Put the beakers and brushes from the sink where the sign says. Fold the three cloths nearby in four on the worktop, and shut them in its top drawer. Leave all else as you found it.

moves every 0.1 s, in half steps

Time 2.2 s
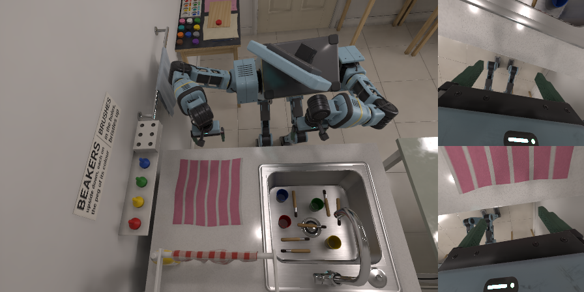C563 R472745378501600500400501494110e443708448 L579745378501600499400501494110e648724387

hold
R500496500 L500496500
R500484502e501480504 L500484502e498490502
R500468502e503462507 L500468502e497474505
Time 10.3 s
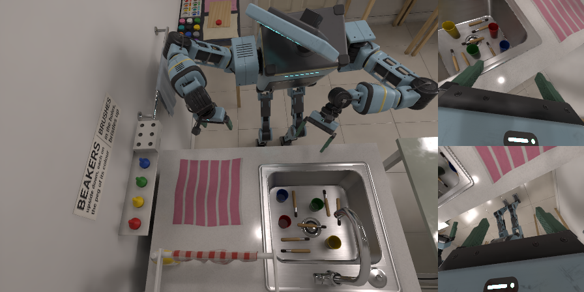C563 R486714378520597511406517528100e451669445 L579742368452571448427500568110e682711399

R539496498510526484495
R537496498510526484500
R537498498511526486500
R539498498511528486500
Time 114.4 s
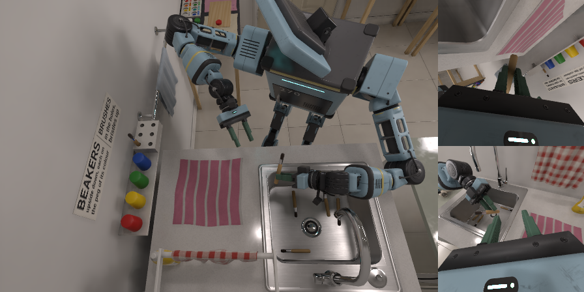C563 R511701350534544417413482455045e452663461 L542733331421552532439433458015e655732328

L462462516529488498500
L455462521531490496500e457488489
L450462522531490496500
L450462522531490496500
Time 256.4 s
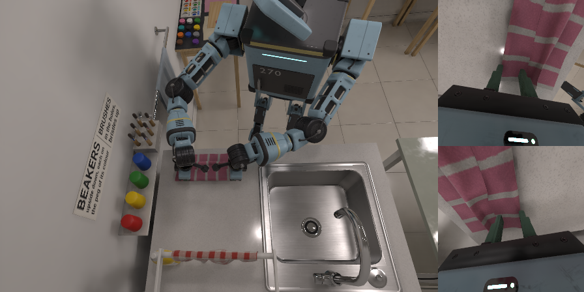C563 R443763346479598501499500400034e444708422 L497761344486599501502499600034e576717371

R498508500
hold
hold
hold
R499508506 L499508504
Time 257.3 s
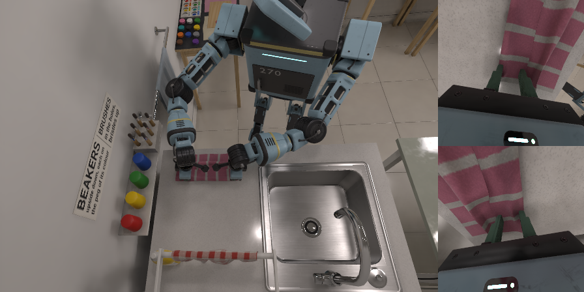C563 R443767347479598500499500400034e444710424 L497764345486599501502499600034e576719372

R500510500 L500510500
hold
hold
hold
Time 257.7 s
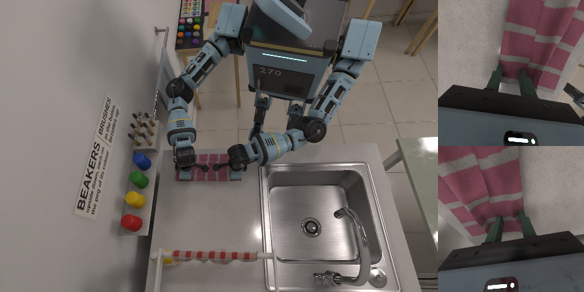C563 R443767347479598500499500400034e444710423 L497765345486599501502499600034e576719372

R500512502500500500495 L500504502500500500495
R499510504
R499510504500500500496 L499504504500498500493
R499510506500500500493 L499504504
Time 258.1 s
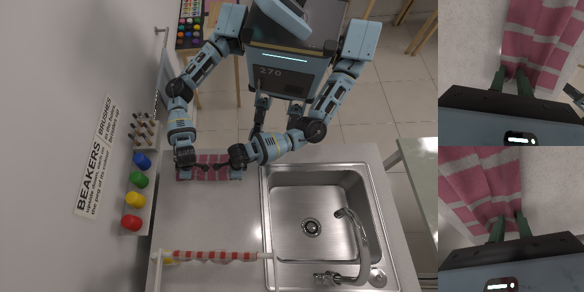C563 R443767348479598500499500400022e444710424 L496765345485599500501500600025e576720372

L501504504500500498496
R499510506500500500495 L501504504500500498493
L501504504
R499510506500500500496 L499504504502500500494
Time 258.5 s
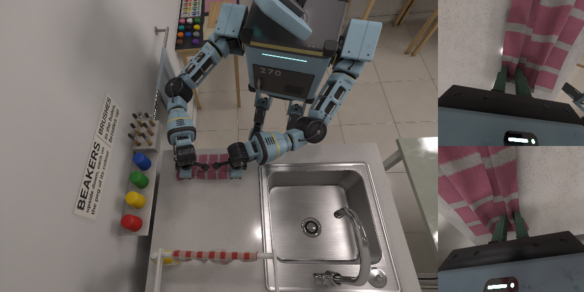C563 R443767348479598500499500400017e443710425 L497765346486599500501500600018e576720372

R498510508 L499504504
R499510506502500500497 L499504504500500500497
R498510508 L501504504
R498510508502500500497 L501504504500500500497
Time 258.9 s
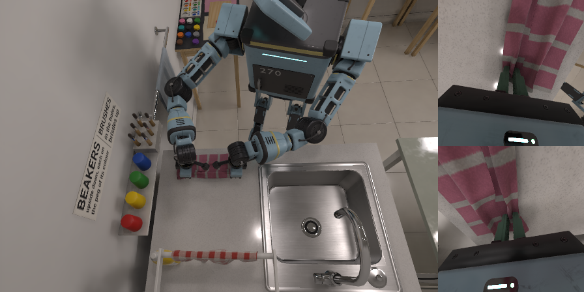C563 R443767349479598500499500400007e442710426 L497765347486599501501500600007e577721372

R498510508 L501504504
R498510508500502498497 L501504504502500498497
R498510508 L501504504
R498510508502500500500 L499504504500500500500
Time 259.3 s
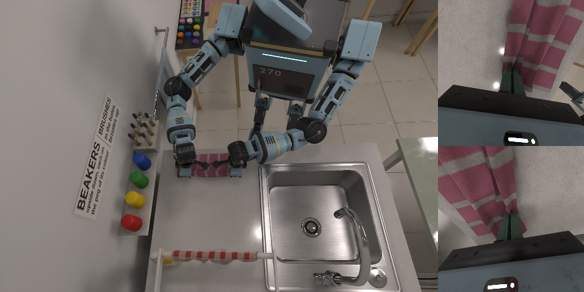C563 R443767350480598499499499400003e441711427 L497765348486599501502499600002e577721372

hold
R499510504502500500497 L502504500500500500497
hold
hold
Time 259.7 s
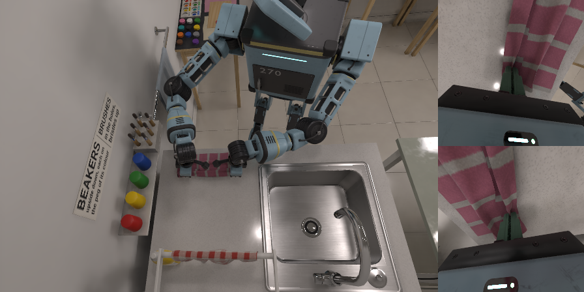C563 R443767350479598500499499400003e441711427 L497765349485599501502500600002e577722372

R501502504502500500504e498492500 L502496498500498498504
R503494505 L504488499
R504486501 L504482499
R504482499 L506482499
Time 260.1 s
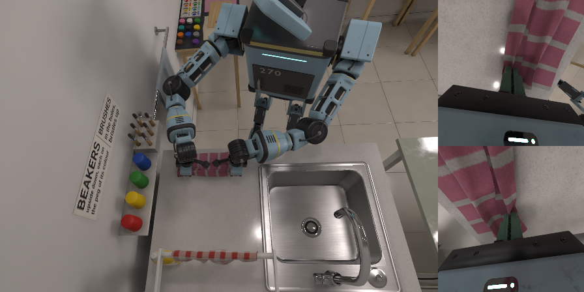C563 R444765351479598500499500400003e441709427 L497762348486599501501500600002e578721372

R504480499 L506482499
R504480501 L504482499
R504482501 L504482499
R504484501 L504484501
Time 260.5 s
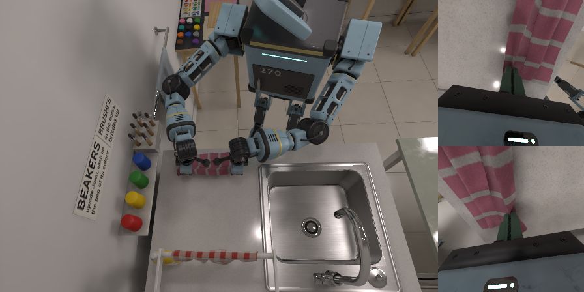C563 R445761351479598500499500400003e440707427 L498758348486599501501500600002e578720371

R502490500 L504492501
L502498500
hold
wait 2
R504494501 L503494503
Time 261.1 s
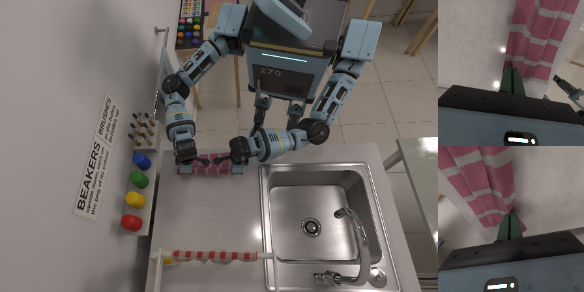C563 R445760351479598500499500400003e440707427 L499757348486599501501499600002e579720370

R509484504 L507484506
R515474507 L513476507
R517470508 L518470510
R519466508 L520466512
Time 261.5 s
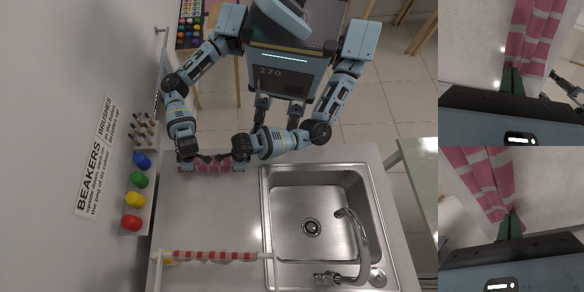C563 R448755352479598500499500400003e439705427 L501752350486599500501500600002e581720369

R519464508 L518466512500502500500e518488481
R518464510500502498500 L518466510e522478474
R521464508498502498500 L518464510e522474474
R523464509496502499500 L519462506498502502500e524470474
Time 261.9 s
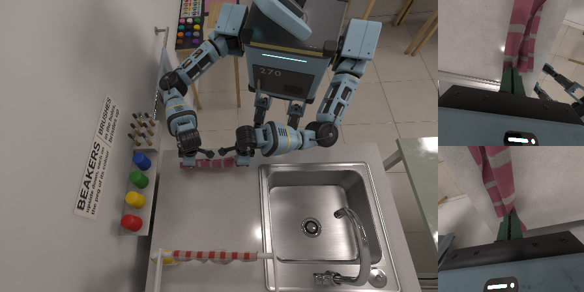C563 R452747354480598500498499400003e438703427 L505744353486599500502500600002e585716364

R522462511492506498500 L520460500494506501500e526466473
R524460511488508498500e487478514 L523460497490508500500e528462473
R524460511489508496500e485470515 L524458495487508501500e528458473
R525458509489508496500e487474512 L522454494487508501500e530452474
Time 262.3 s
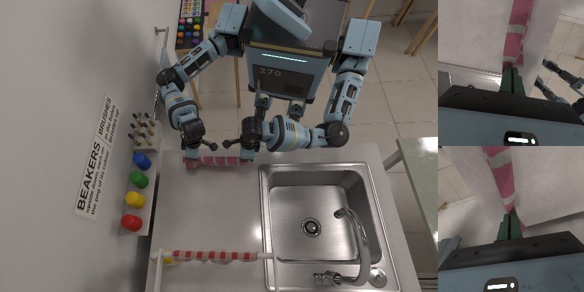C563 R457738356481598493493492401003e436698429 L510735352485599493507508599002e591708358

R525462509489508496500e490484510 L524458495487510501500e530452476
R525460509486508497500e489480512 L524458493487510501500e529452478
R524458511486508497500e489472512 L522456492487508501500e528450482
R520468510490506498500e492478509 L519466496490506500500e523458487
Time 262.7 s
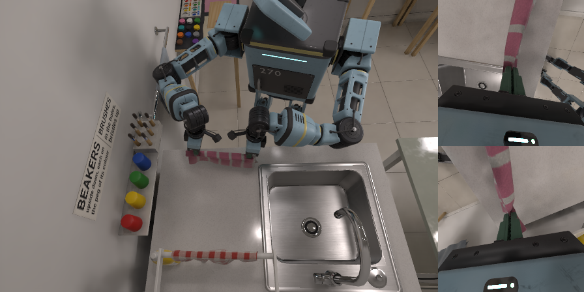C563 R461730358482597485488483402003e433694432 L515727351483598486512516598002e598697354

R513478505494504499500 L513474497494506501500e516468491
R506490501497502497500 L507488497
R502496500
hold
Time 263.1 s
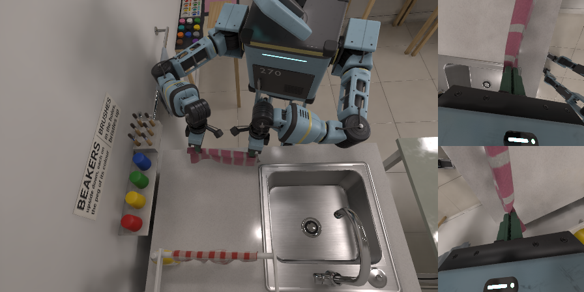C563 R464726359484597482485479403003e433692433 L517723351483597483516520597002e600693353

L500500500498500500500
hold
hold
hold
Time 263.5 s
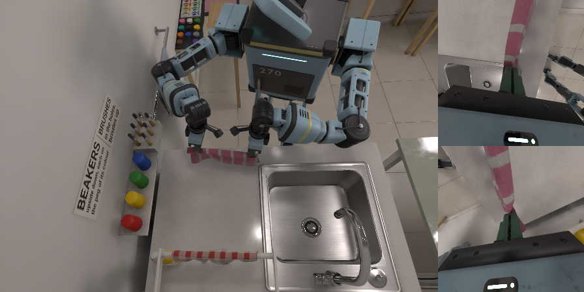C563 R464726359484597482485479403003e433692433 L517723351483597482516521597002e600693353

hold
hold
hold
hold
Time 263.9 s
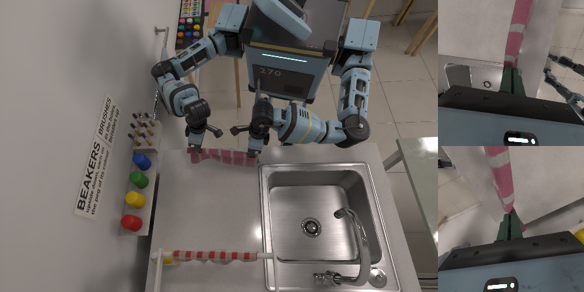C563 R464726359484597482485479403003e433692433 L517723351483597482516521597002e600693353

hold
R499508494502500500500 L499506494502500498500
R499514487 L501514488
R500522482504500501500 L500524482504498499500
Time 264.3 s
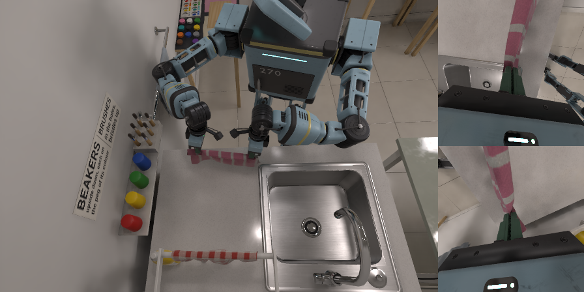C563 R464728357484597483485480403003e434693432 L517725349483597484516519597002e600694353

R499526475504500501500 L499528475
R498528471504500501500 L500528471502500500500
R496528469 L500528469
R498526469 L498526469500500500500
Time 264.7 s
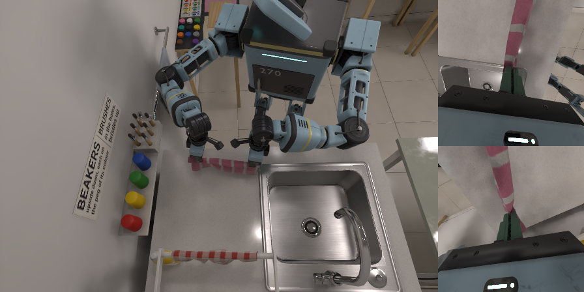C563 R464734351483598486485483403003e437695427 L517731343483597485515517597002e601697353

R496526469 L496526469
R496524469 L496526469
R497524467 L498526469
R497526467 L498526469
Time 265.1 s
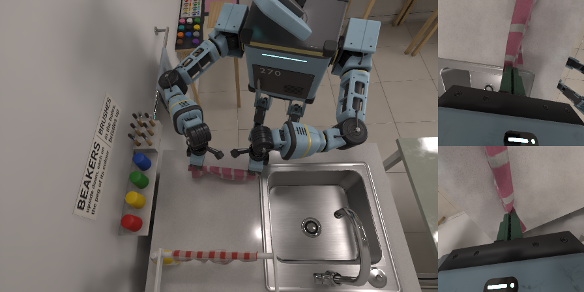C563 R463739345483598486485483403003e440697423 L516736337484598485515517597002e601699353

R497526467 L498526469
R496524469 L498526469
R498524469 L498526469
R496526469 L498526469
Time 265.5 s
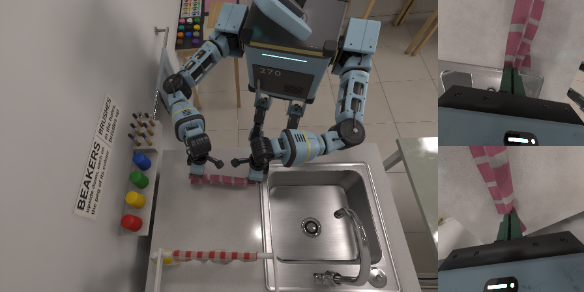C563 R463745337483598486485483403003e445698419 L516742329484598485515517597002e600701354

R497526467 L498526469
R497524467 L498526469
R496524469 L498526469
R497520475 L499520475
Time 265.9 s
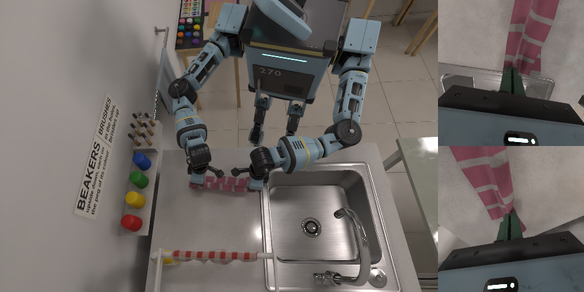C563 R462750331483598486485483403003e450700414 L515747323483598485515517597002e598702355

R498514481 L500514482
hold
L500504498
L500500500
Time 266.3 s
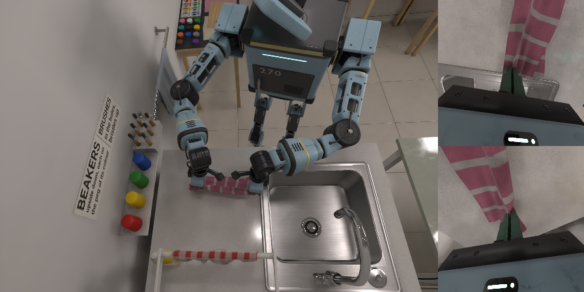C563 R462752329483597485485483403003e452700412 L515749321483597485515517597002e597703355

hold
hold
hold
R503486507500502500500 L503484505502502498500
R505472513500504498500 L504468509502504498500
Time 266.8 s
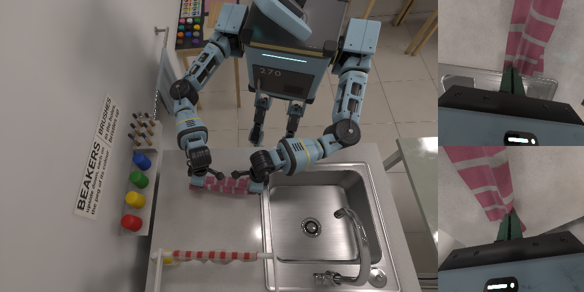C563 R462751329483598486485483403003e452700413 L516748321484598486515517597002e597703355

R507454524501506496500 L507448514502506498500
R512444531503508495500e481474512 L511440517504510499500e510466492
R515440534503510495500e481472512 L512436513504512499500
R520444533503512495500 L512444509503516497500
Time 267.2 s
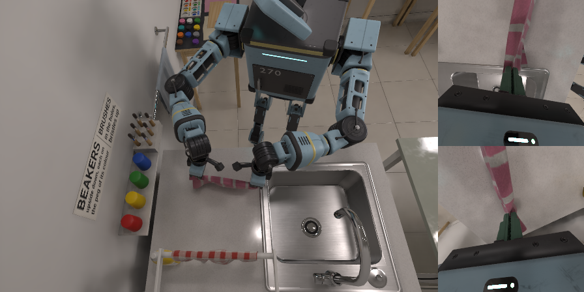C563 R465738336486598488477485404003e448695415 L518734324484598489523514596002e599696353

R525458536503518495500 L514458503503520495500
R531464535502522492500 L514462493501524494500
R535470536500524492500 L516470491501526494500
R537472537500526492500e488486510 L516470491501526494500
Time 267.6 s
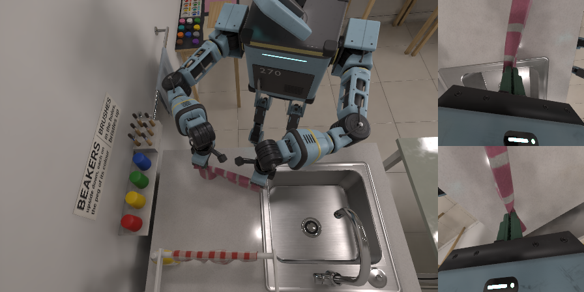C563 R472730344489599490461487409003e445694417 L521726323486599493541512590002e599691353

R537472537502526492500e486468509 L516470491503528495500
R537472537502526490500e488460510 L516470491501528494500
R540476535500526490500e490474510 L522478492499526494500
R544478534500524492500e492478509 L528482496497526493500
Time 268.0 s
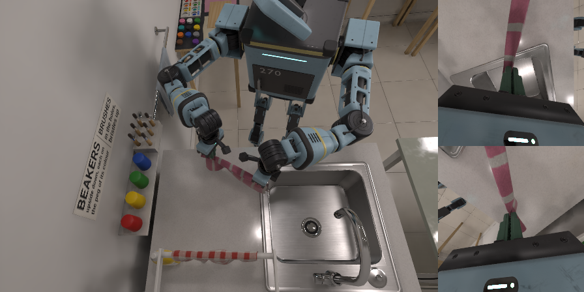C563 R480724352494599491444489418003e443687420 L525721322490599496559509580002e600687352

R552490536499524494500e495480505 L533494499495526493500
R560494533497522493500e500488500 L539496500493526492500
R565498532495522493500e505500497 L541500500493526492500
R565502530495522495500e508506491 L541502500493526492500
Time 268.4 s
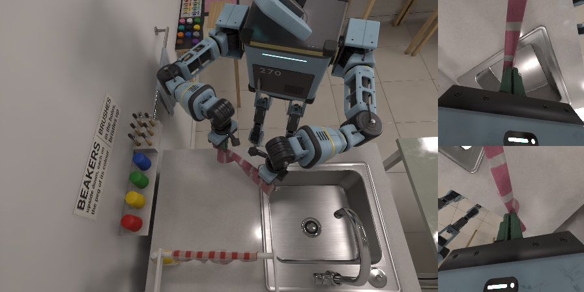C563 R493723359497599489430490429003e442685420 L533720322494600493574509567002e606686351

R566500528495522495500e511504488 L541500500493526492500
R565502530495522495500 L541502500495524493500
R565500530493522494500 L533500501495520495500
R563502530495520495500 L524500501495514497500
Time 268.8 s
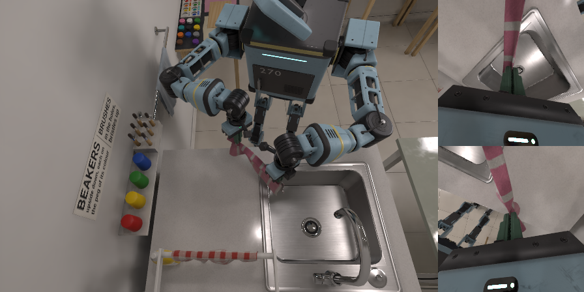C563 R505723364498599486420490440003e445686417 L540720323496599490584508554002e613687350

R552502525497518495500 L515502499
R537500516497512495500
R519500508498506498500
hold
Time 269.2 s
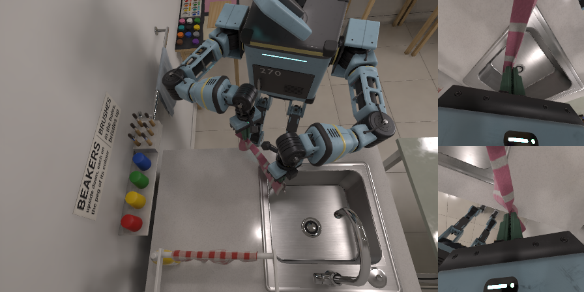C563 R514723368499599483415491449003e448687414 L542720323497599489585508552002e615687350

hold
hold
L500500500500502500500
hold
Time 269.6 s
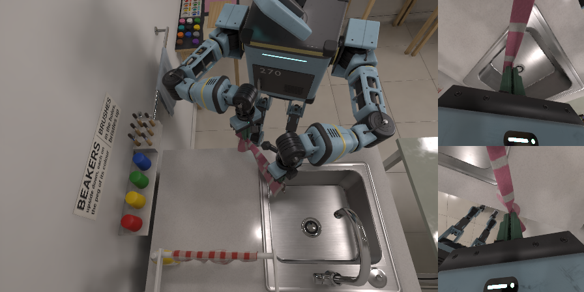C563 R514723368499599484415491449003e448687414 L542720323497599489585508551002e615687350

B502501493
B506503479
B510505463
R500502498 B514506448
